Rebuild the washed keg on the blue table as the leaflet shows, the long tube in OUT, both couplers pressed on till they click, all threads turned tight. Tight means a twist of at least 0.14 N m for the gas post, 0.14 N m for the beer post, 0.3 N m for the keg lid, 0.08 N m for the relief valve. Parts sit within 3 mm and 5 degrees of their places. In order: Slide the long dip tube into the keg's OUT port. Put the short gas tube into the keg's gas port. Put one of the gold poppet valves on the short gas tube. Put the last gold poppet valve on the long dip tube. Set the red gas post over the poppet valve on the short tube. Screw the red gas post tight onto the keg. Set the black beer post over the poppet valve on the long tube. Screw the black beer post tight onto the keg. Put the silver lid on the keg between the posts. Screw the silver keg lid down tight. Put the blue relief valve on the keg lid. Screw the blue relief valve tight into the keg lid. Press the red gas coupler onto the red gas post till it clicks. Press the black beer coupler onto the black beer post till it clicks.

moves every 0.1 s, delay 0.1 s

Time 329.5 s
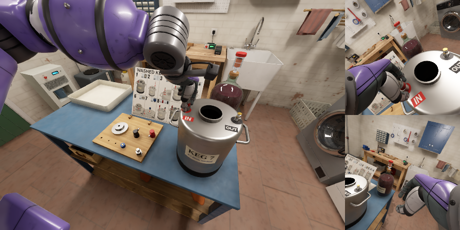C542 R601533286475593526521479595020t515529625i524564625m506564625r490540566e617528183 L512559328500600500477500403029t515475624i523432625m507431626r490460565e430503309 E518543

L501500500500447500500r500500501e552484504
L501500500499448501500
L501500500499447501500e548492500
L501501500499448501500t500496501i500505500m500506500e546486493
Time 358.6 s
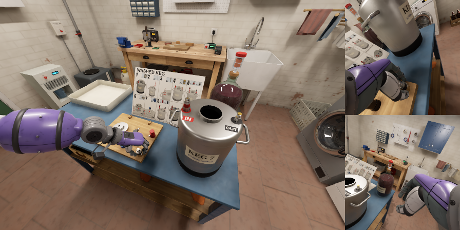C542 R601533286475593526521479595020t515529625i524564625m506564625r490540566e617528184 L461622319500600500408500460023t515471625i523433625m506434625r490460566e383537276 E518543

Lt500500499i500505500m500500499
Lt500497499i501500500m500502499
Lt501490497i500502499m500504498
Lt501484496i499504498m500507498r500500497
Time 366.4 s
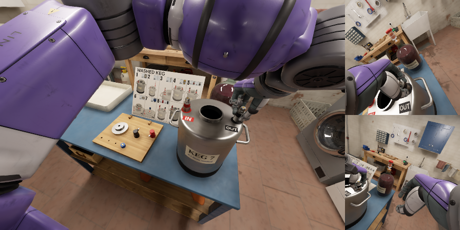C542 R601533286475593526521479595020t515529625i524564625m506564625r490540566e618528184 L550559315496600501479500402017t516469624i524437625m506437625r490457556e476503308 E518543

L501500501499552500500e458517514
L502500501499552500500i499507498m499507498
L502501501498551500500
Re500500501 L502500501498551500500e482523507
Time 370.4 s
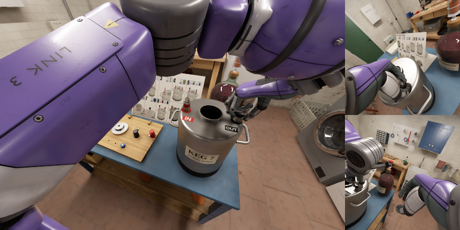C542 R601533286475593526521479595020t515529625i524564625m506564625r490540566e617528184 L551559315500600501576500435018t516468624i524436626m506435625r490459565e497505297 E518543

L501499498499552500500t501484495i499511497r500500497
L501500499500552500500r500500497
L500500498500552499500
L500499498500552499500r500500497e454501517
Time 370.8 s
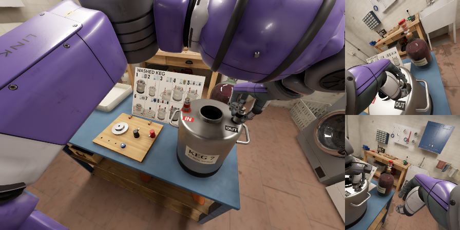C542 R601533286475593526521479595020t515529625i524564625m506564625r490540566e618528184 L551559315499600500510500400016t515467624i525437626m505436626r490459561e482503305 E518543

L500499499500552500500
L500499499500552500500r500499497e456513514
L500499499499552500500
L500500499499550499500e466519509
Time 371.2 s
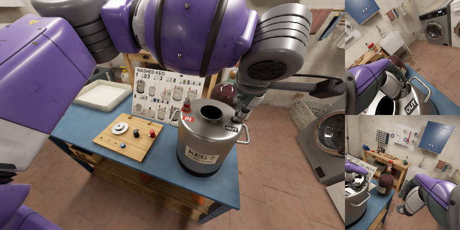C542 R601533286475593526521479595020t515529625i524564625m506564625r490540566e618528184 L550559315499600500436500423016t514468624i525438626m505436626r490459558e463506312 E518543

L500500500500548499500r500499498
L500499500500547500500
L501499500500547500500
L501499500500547499500
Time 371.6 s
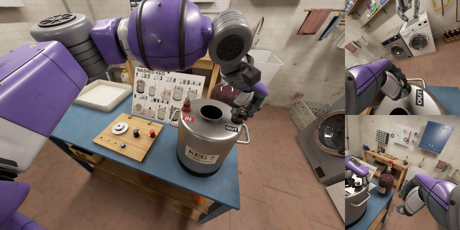C542 R601533286475593526521479595020t515529625i524564625m506564625r490540566e618528184 L550559315499600500401499484016t514468624i525439626m505437626r490458556e452515316 E518543

L501500500500549500500
L501499500501548500500t502487496i498506498m501505498
L501499499500535500500t500495499i499502500m500501500e523509498
L501500499500518500500t499500500i500499500m500499500
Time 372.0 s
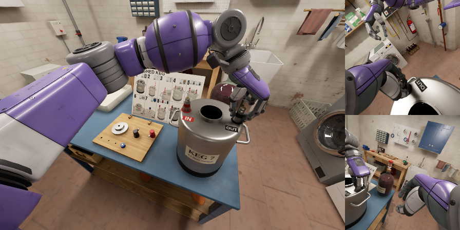C542 R601533286475593526521479595020t515529625i524564625m506564625r490540566e618528184 L550559315501600500414501550017t516470625i524439626m506438625r490458556e459526317 E518543

L500500499500504500500t499500500i501499500m499498500
L500500499501492501500t499500500i500498500m500497500
L500501500501474502500t499501499i500497500m500497500
L500501500500458501500t499504499i500493500m500495500r500501502e472480500
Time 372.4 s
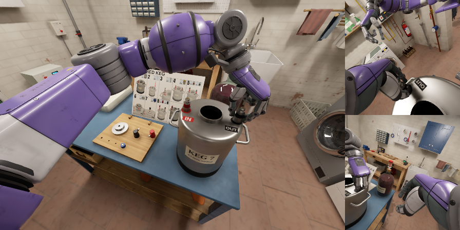C542 R601534286475593526521479595020t515529625i524564625m506564625r490540566e617528184 L550559315500600500409500542022t515473625i524436626m505435626r490458556e458525317 E518543

L499500499500452500500t500503499i500495500m500497500r500501505
L499500498500453500500m501498500r500502506
L501500498500454500500t501500500r500502506
L501500499499453500500r500501505
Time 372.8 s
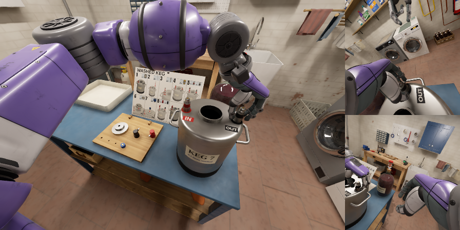C542 R601533286475593526521479595020t515529625i524564625m506564625r490540566e618528184 L550559315499600501404499472029t515475624i524432626m506432626r490460562e452513315 E518543

L501500499499451499500
L501500500500449499500i499500499r500500502e529476490
L501499500500449500500r500500501
L501499500500448500500
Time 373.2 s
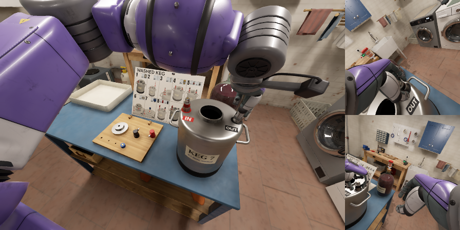C542 R601533286475593526521479595020t515529625i524564625m506564625r490540566e618528184 L550559315500600500447500415029t515475624i524432625m506432626r490460565e463503311 E518543

L502500500500447501500e548490484
L501501500500447501500
L501500500500447501500e546508485
L501501500499447501500i500499500m500501499
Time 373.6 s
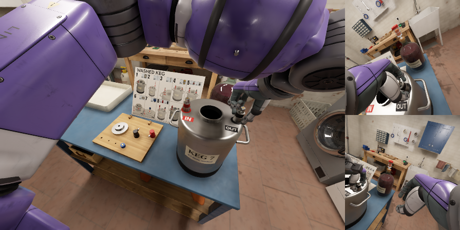C542 R601533286475593526521479595020t515529625i524564625m506564625r490540566e618528184 L551559315501600501513500401029t515475624i523432625m506431626r490460566e478501307 E518543

L501501500499448500500t500495500i500503500m500506499
L500501500500448501500m500505500e536507479
L500501499500462501500m500499500e527500481
L501500499500484500500t500496500i500503500
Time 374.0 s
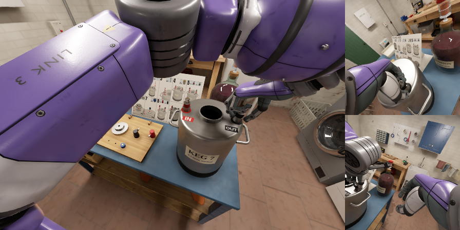C542 R601533286475593526521479595020t515529625i524564625m506564625r490540566e618528184 L551559315500600500578500438023t515471624i523434625m506434626r490460566e495506299 E518543

Li500499500
Lt500497500i500499500
L500500499500514500500t500496500
L500500499500535500500t500498500i500501500m500501500
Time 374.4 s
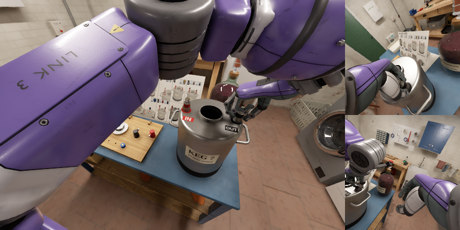C542 R601533286475593526521479595020t515529625i524564625m506564625r490540566e617528184 L551559315500600500578500437021t516467624i524432625m506432625r490460566e497505298 E518543

L499500500500548500500t500495498i500504499m500503499r500499499e467495520
L499500500500551500500t500491497i499506499m500506498r500500497
L499500500500551499500t500489496i499506499m500506498
L499499500500550499500t500488496r500500497e456496517
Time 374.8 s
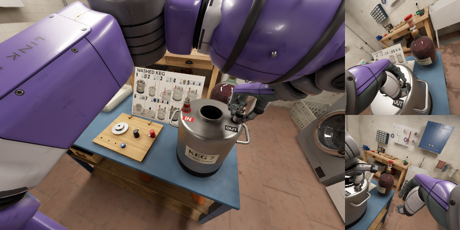C542 R601533286475593526521479595020t515529625i524564625m506564625r490540566e618528184 L551560315500600500524500403018t516466624i524435625m506433625r490460564e486504304 E518543

L499499500500552500500t501486495i499505498m500506498r500500497
L500499500500551500500t501485495i499506498
L500499500500551500500i499507498m500507498r500499497e456514514
L500499501500551499500
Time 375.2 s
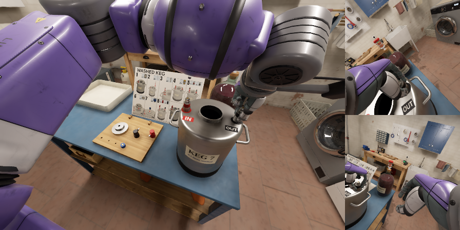C542 R601533286475593526521478595020t515529625i524564625m506564625r490540566e618528184 L550560315499600500442500419017t516466624i523435625m506434625r490460560e462507313 E518543

L501499501499551499500
L501499501499548500500t501484495i500505499r500499497e479519506
L501499501500547500500
L502499500500547499500
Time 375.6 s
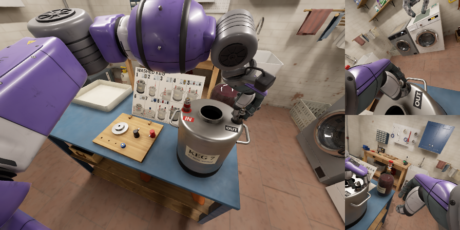C542 R601533286475593526521479595020t515529625i524564625m506564625r490540566e618528184 L550560315499600501405499470017t516467624i524436625m506434625r490458557e453513315 E518543

L502499501499548500500
L502499501499550500500
L502499500499547500500t500489497i499503499m500503499r500499500
L502499499499531500500t499498500i500501500m500501500r500499500
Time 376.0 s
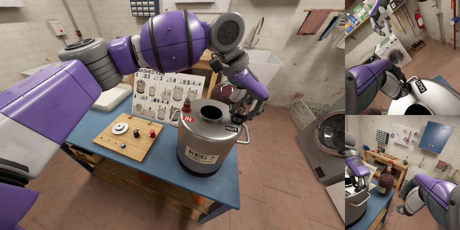C542 R601533286475593526521479595020t515529625i524564625m506564625r490540566e618528184 L550560316500600501409500541017t517467624i524436625m506435625r490458556e456524317 E518543

L502499498499515500500t499501500i500499500m500499500r500501500
Lt499501500m500498500r500501500
Lt499501499i500498500m500497500
Lt499501499i500497500m500497500
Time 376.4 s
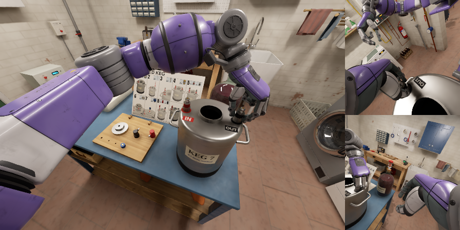C542 R601533286475593526521479595020t515529625i524564625m506564625r490540566e618528184 L550559316501600501419500559022t517470625i524435625m506434625r490458556e462527317 E518543

L501500499t499501499i500498500
Li500499500m500501500
Lt498500500i500501500
L500500500500498500500
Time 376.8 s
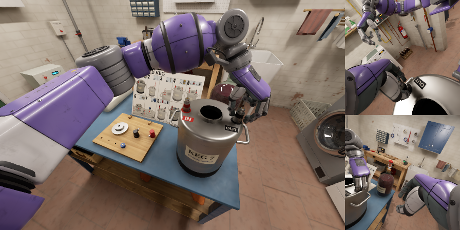C542 R601533286475593526521479595020t515529625i524564625m506564625r490540566e618528184 L550559315500600500419500559026t517472624i524433625m506432625r490458556e463527317 E518543

L500501500500493500500e495495501
L500501500500478501500
L500500500500461501500
L499499499500453500500e473475499
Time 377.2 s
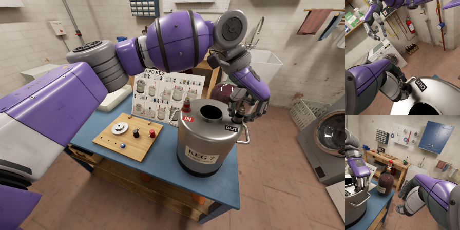C542 R601533286475593526521479595020t515529625i524564625m506564625r490540566e617528184 L550559315499600501405499530025t515472624i524434625m506433625r490458556e456523317 E518543

Re499499499 L500499498499453499500t501499500
L501500498499452499500t501502500i500499500r500500502
L501500499500453499500t500502500m500499500r500501505
L501501499500452500500r500501506
